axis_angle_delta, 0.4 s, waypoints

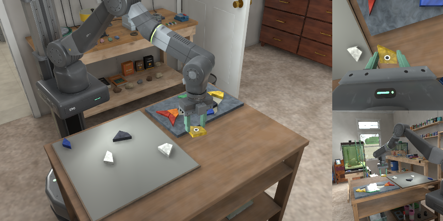R 707 180 73, 0 0 -100, 26 96 0, 51. Base. Camera 1300 -426 719, -65 52 -56, 64 77 -3

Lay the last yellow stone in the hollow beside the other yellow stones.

position: -3.3 6.9 0.2; rotation: 0.01 0.01 1.00 33.2; gripper: 4.2
base: 0.0 0.0 0.0
